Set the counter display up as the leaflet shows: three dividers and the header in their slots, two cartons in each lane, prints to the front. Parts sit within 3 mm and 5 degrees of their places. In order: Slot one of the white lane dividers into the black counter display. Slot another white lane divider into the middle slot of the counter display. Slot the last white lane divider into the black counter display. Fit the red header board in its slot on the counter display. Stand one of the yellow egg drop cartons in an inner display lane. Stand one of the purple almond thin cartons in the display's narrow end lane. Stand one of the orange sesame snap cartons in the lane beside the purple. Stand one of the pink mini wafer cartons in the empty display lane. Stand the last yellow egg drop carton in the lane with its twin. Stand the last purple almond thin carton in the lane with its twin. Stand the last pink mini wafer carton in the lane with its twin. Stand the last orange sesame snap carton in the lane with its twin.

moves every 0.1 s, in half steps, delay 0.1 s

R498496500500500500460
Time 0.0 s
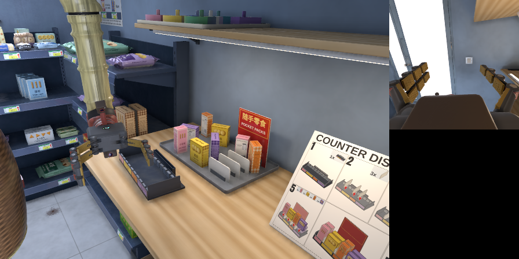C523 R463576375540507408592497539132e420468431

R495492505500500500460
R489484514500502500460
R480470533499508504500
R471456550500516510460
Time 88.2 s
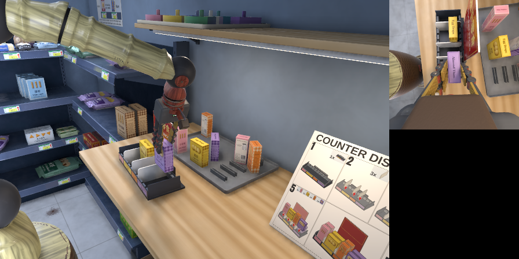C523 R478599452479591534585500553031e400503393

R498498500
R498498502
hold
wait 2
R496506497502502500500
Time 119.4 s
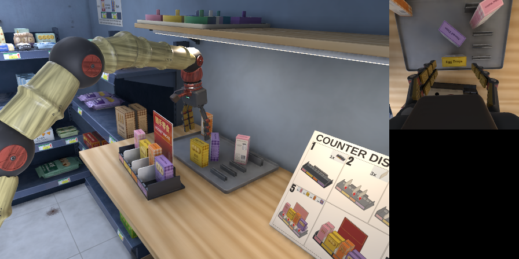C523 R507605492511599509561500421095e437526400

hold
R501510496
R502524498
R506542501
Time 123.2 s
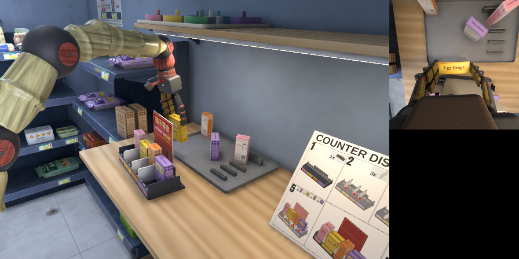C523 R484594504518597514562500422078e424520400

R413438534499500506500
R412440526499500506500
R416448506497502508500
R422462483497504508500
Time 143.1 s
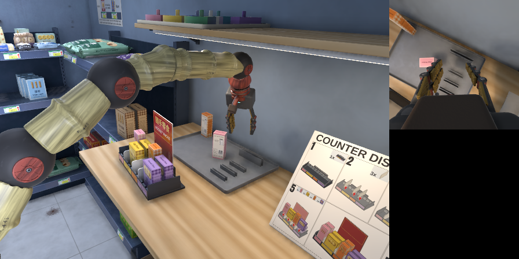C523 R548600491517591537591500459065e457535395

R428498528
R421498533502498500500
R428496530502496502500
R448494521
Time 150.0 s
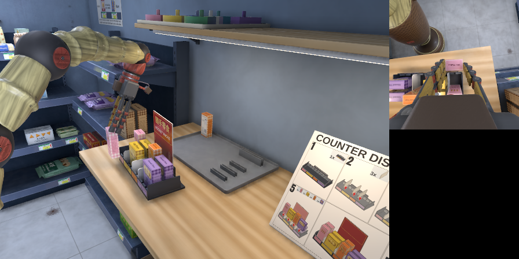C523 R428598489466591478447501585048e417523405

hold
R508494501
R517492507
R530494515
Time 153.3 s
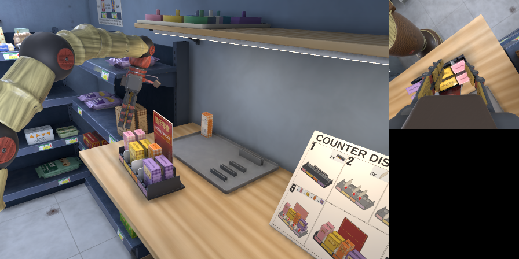C523 R438596493478596485502516599058e418522405

R492490488498568475500
R492492488500568478500
R494494489500568478500
R494494489502570478500
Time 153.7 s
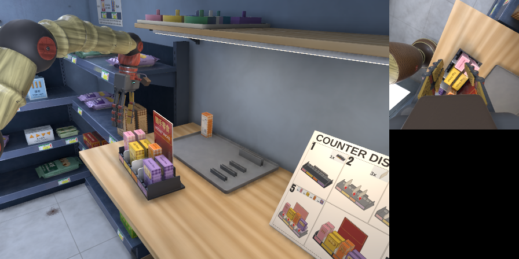C523 R437595492489599492550512586058e412517397

R492494488505570481506
R492494488509570483500
R494492489509570483500
R494492489511570484500
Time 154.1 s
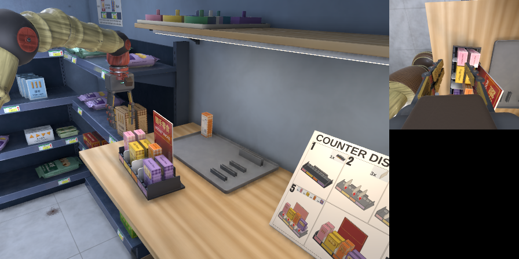C523 R435594490501600500586500551058e408512389

R492496490513570486500
R492496488517568487500
R494494489518568489500
R492492488520568491500
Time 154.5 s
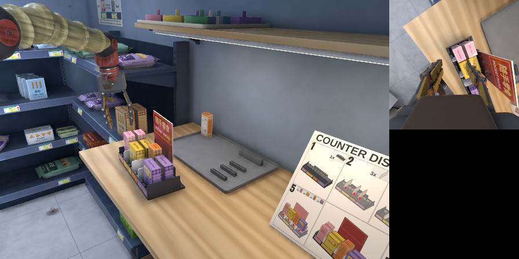C523 R434594489512599507599488504064e403509382

R494494489522570492500
R492494488524568492500
R492496488525568494500
R492494488527566497500
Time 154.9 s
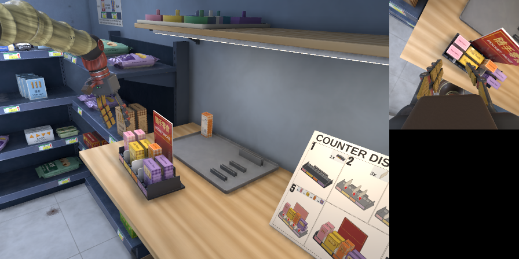C523 R432594487523596515588486455064e400507374

R490494486527564497500
R491492484527558498500
R487494483525548498500
R487496482516532499500
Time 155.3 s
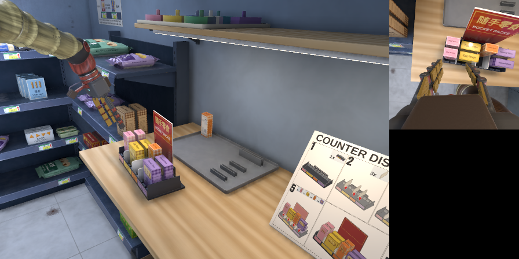C523 R430593485533592521562496422064e397506368

R487494483510518500500
hold
hold
hold
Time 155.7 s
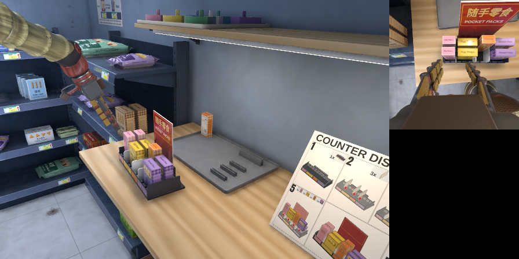C523 R429593483535591523555500417064e396505365

hold
B506501500
B516503500
R502498500 B527505500
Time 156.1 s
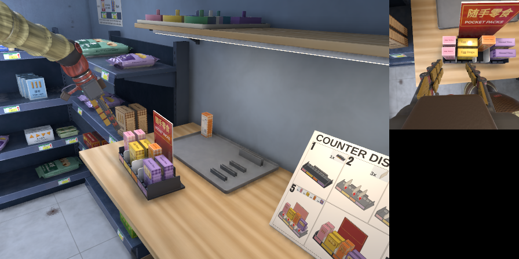C523 R429592483535591523555500417064e397505366

B535507500
B540508500
B540508500
B537507500
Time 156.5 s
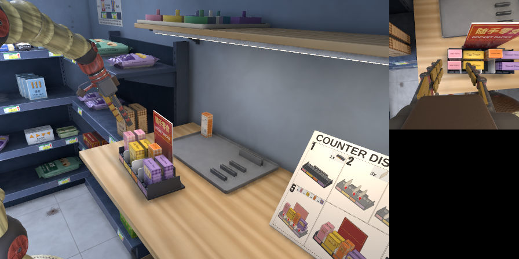C523 R440593498535591523555499417064e407505380

B530506500
B519504500
hold
hold
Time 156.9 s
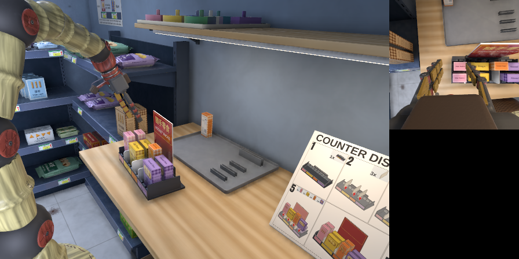C523 R445593505535591522555499417064e412505386

hold
hold
hold
hold
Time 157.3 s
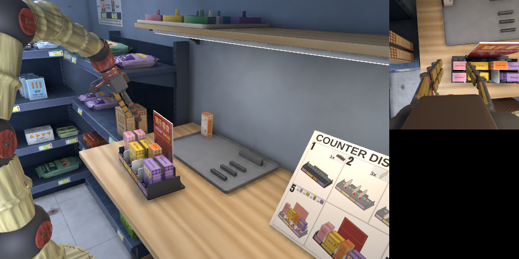C523 R444593505535591523555500417064e412505387

hold
hold
R509500508
R519504520
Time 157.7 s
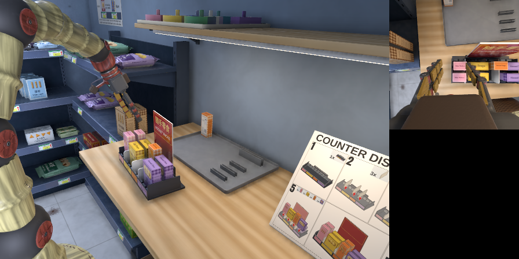C523 R445593505535591523556500417064e412505387

R536510539
R552512554
R566514564
R576516568
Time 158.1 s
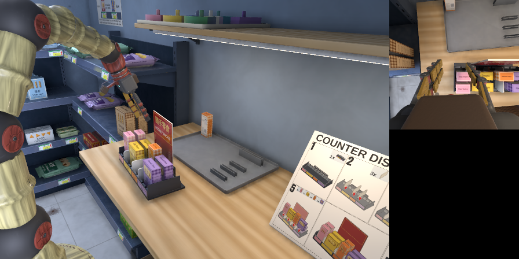C523 R455596516534591522555499417064e416509399

R580516567502502498500
R582516565
R584514563
R587512562
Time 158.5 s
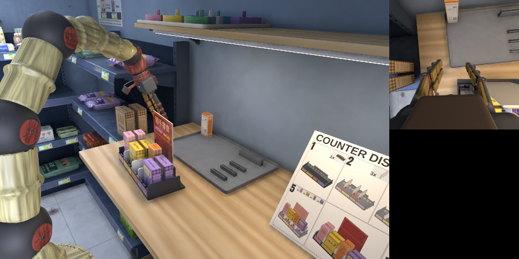C523 R469600528535591521555499416064e421514411

R587512560501500496500
R589510560
R589508558
R591504558
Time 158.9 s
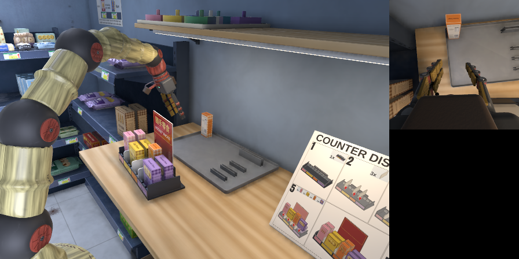C523 R490604542536591521554498416064e432526429

R592498554
R589490552
R578482542504498499500
R564478531
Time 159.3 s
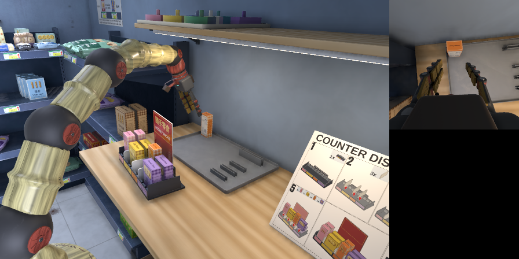C523 R508603553535591521555498416064e443539441

R546476518504498501500
R527480509
R512488502502498500500
R502494498
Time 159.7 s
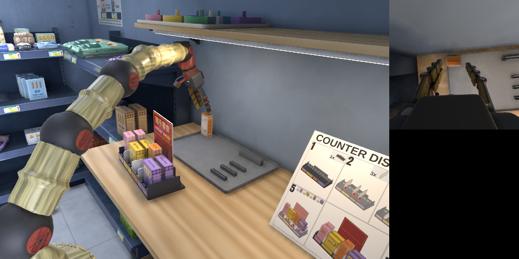C523 R514600557534591523556500417064e448544444

hold
hold
R502506498
R504516501500500498500
R510528504
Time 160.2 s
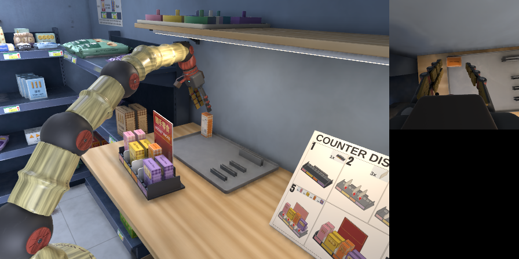C523 R515601557534591523556500417064e448545445

R511532506502500498500
R511528504
R506516499
R502502498
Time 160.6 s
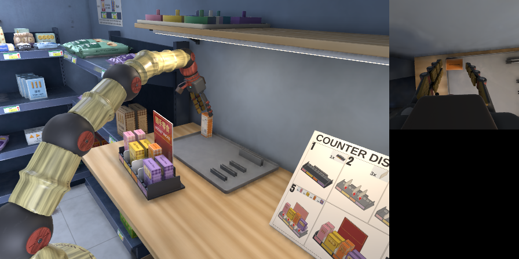C523 R517608559535591523556500417064e449548446

hold
R499496496500500500478
hold
hold
R501496496
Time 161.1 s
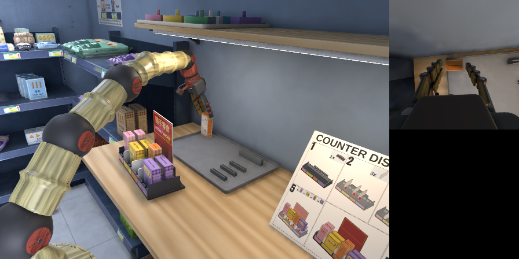C523 R517608559535591523556500417064e449548446

hold
hold
hold
hold
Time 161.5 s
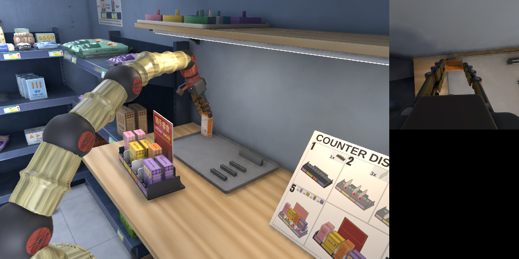C523 R517608559535591523556500417049e449548446

R499496496500500500492
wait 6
R499482496
R499468496
R497454495502500498500
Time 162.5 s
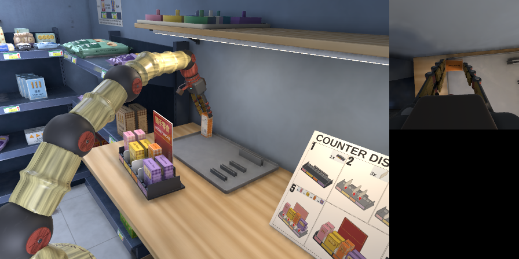C523 R517607559535591523556500417048e449548446

R490454488503500496500
R472462475503502492500
R452472461504500489500
R436480446506492489500
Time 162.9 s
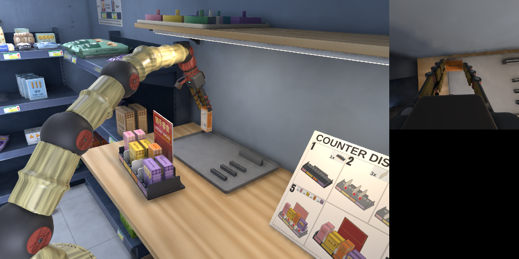C523 R514599556539589525555499417048e443538440

R430480437506480491500
R427478431503466492500
R423472428499452494500
R425466428494442497500
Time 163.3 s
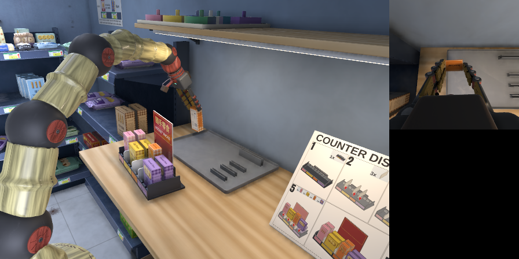C523 R501596546541585534566498425048e435524425

R436466436492438499500
R446470446492440499500
R452472451494442499500
R452470451494442499500
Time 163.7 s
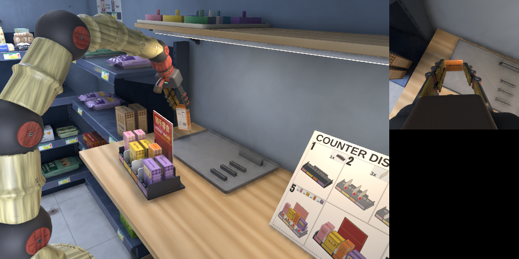C523 R486590532525585546593493463048e428511403

R450466447494442499500
R449464444492438501500
R447464442492434501500
R447464442492432501500
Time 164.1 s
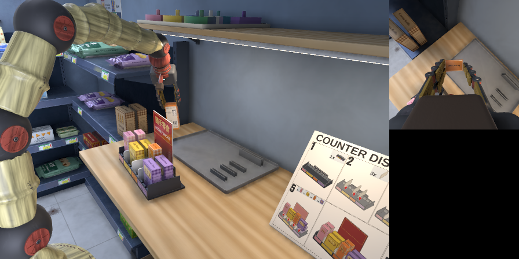C523 R476584521506587549599491505048e426507393

R447464440494430501500
R448466438493430503500
R448468436493428503500
R452472435494428501500
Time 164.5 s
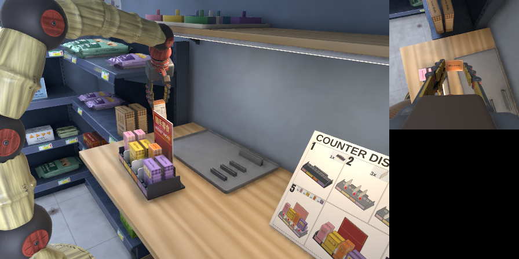C523 R466579511486589543589492545048e425505389

R454478435494430501500
R456484436496432501500
R461490434495430503500
R463494433495428503500
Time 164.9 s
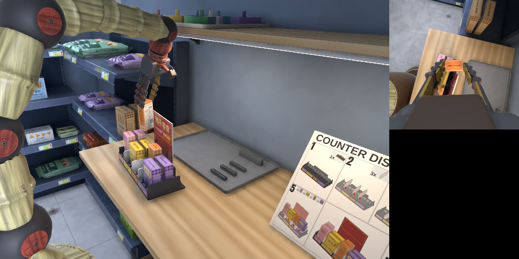C523 R456575498469590529557494582048e425504387

R467500433496428501500
R469504434496428501500
R473510434496428501500
R477518433495430503500
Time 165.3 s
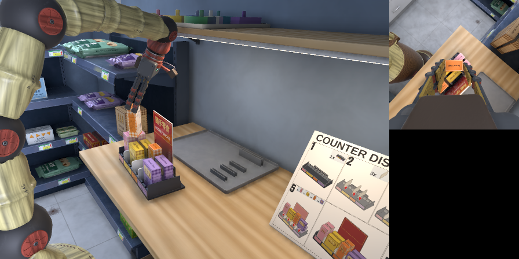C523 R449576483458591505505497600048e425505388

R480530430495432503500
R485542424496438501500
R493556424498448500500
R500562429498462498500
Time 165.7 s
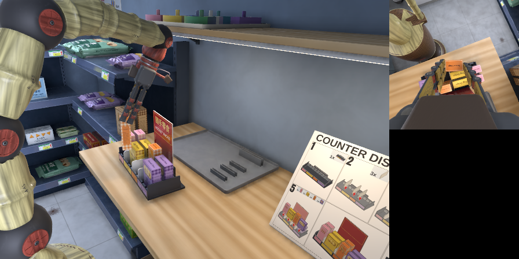C523 R445584469460590484461499592048e424505387

R506562440499476496500
R510552455499488494500
R509536469
R505520481
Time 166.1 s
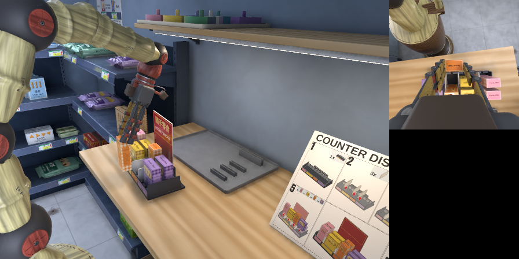C523 R446597458465591478447500585048e422505384

hold
Re503486507
hold
hold
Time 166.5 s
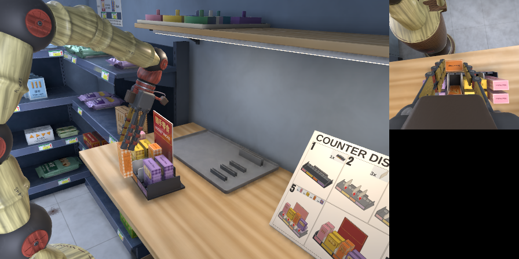C523 R446598457466591478447500585048e422504384

hold
R508494499500502500500
R519492505
R530494513
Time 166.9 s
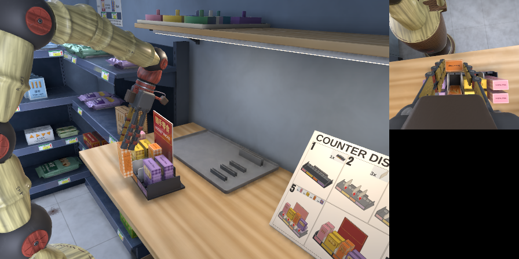C523 R447598457465591478448501585048e423505385

R539498521
R544498526
R546500526
R537508521
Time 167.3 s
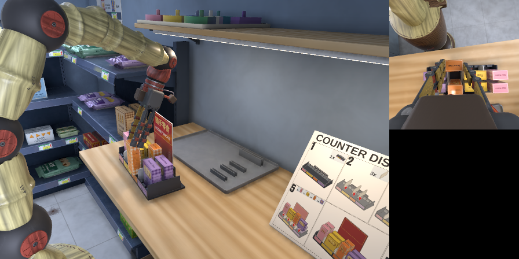C523 R455598461465591478448501585048e427506390

R526516513
R513528504
R504536499
R501532496
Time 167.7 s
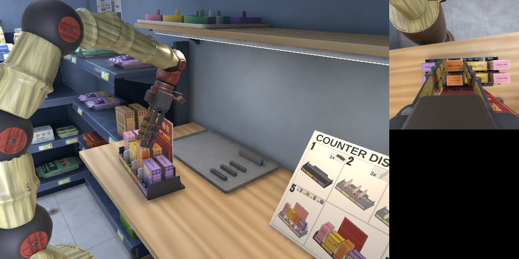C523 R461603465465591478448501585048e431509395

R500520498500500500510
hold
hold
hold
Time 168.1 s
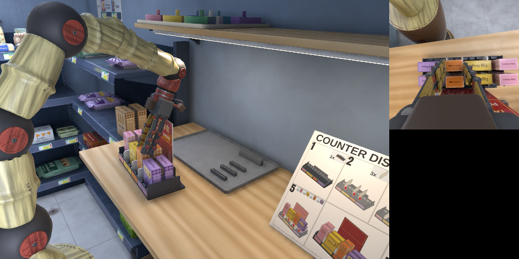C523 R461607465465591478448501585051e432509396

hold
hold
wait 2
R500486498
R501474496500500500540
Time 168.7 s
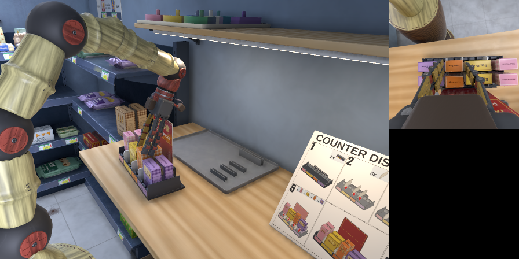C523 R461607465465591478448501585058e432509396

R501458492500500500540
R499450484500500500540
R492446464500500500540
R484448442500500500540
